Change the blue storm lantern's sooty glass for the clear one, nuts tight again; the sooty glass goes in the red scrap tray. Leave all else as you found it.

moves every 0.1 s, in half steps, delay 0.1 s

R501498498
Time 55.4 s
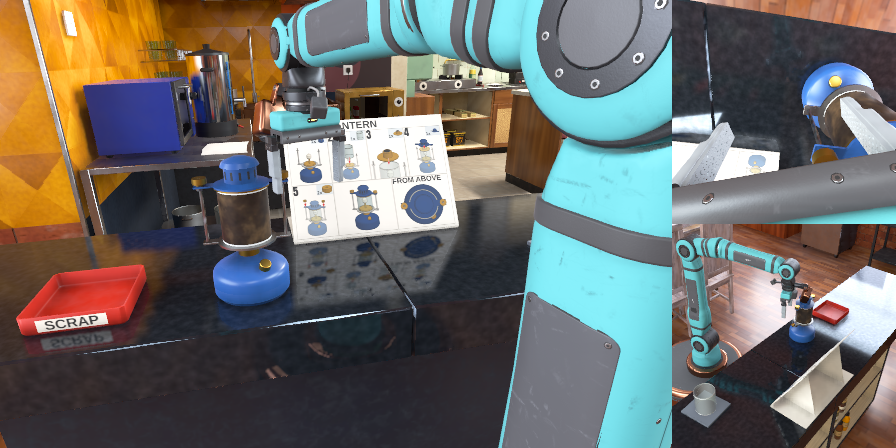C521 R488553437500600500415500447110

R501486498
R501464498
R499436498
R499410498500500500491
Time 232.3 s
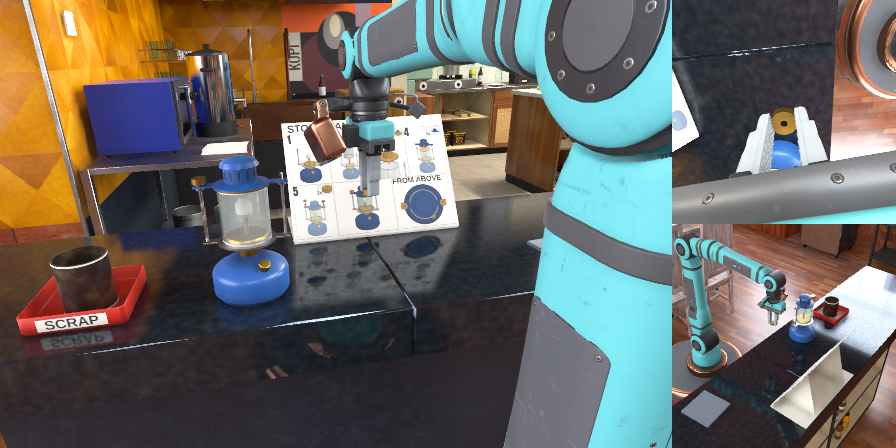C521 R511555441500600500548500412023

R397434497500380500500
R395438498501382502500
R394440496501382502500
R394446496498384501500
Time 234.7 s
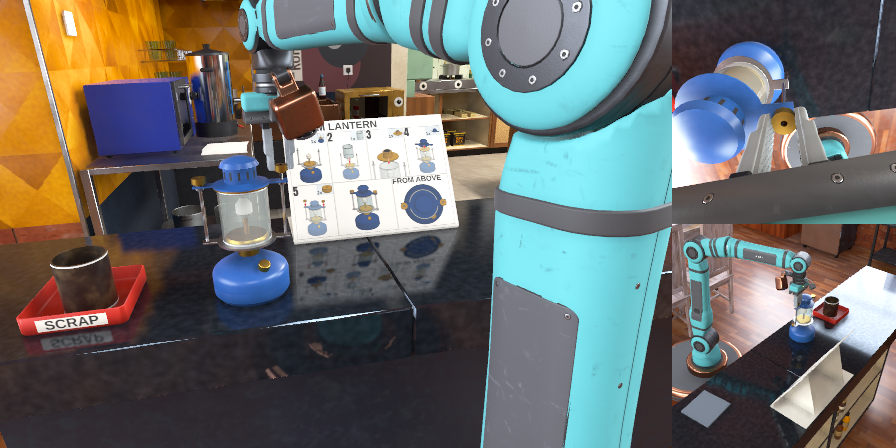C521 R476548442500600500596500528023

R501512498
hold
hold
R502500499500542500500
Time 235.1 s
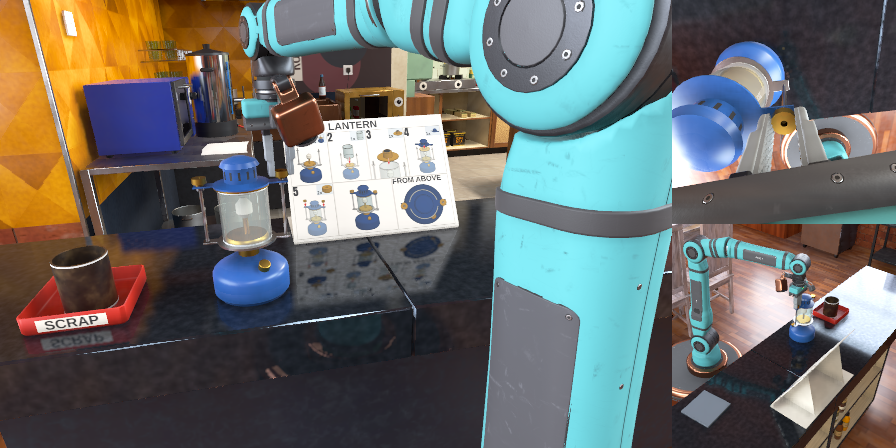C521 R476549442500600500596500528023

R502500499500586500500
R502500499500622500500
R502500499500632500500
R501500498500634500500
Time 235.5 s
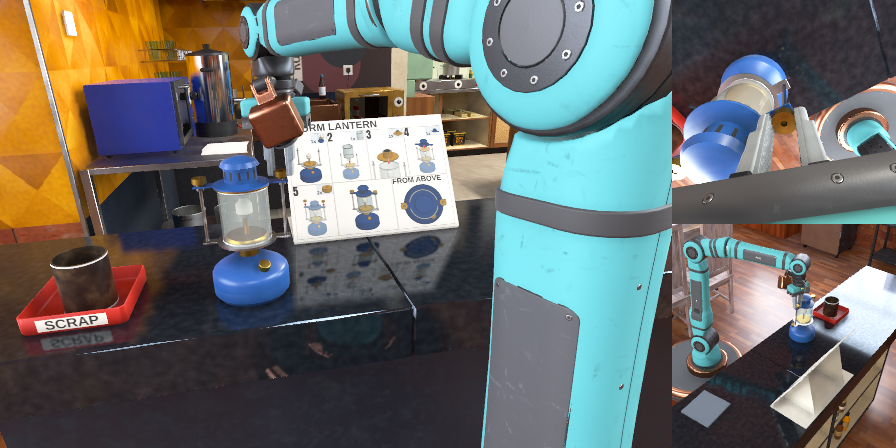C521 R476549442500600500596500472023

R501500498500634500500
R501500498500636500500
R501500498500636500500
R501500498500636500500
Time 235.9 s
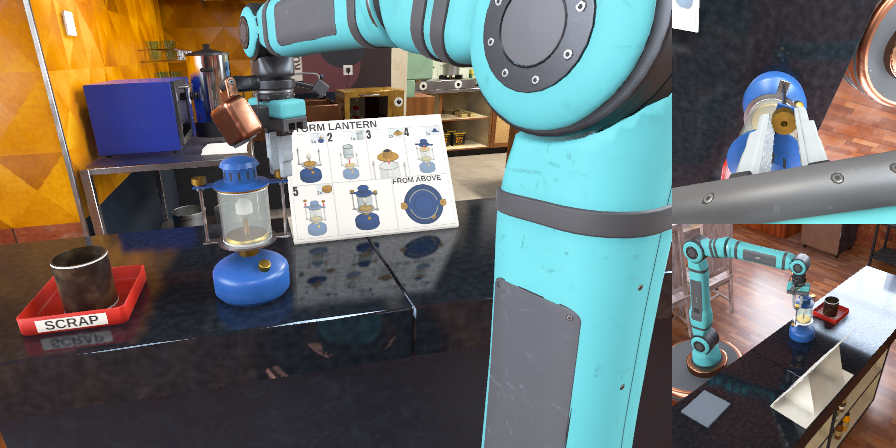C521 R476549442500600500548500412023

R501500498500634500500
R501500498500634500500
R502500499500634500500
R502500499500636500500
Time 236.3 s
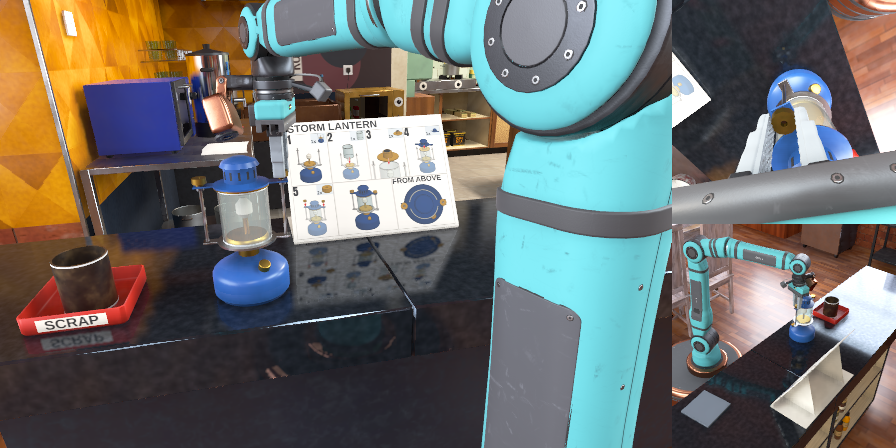C521 R476549442500600500472500404023

R500500500500636500500
R500500500500636500500
R500500500500636500500
R499500498500636500500
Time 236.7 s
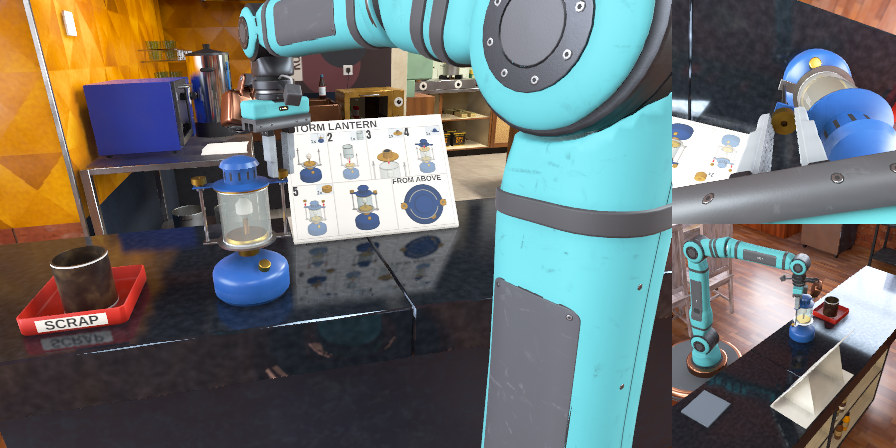C521 R476549442500600500408500461023

R499500498500634500500
R499500498500634500500
R501500498500634500500
R502500499500636500500
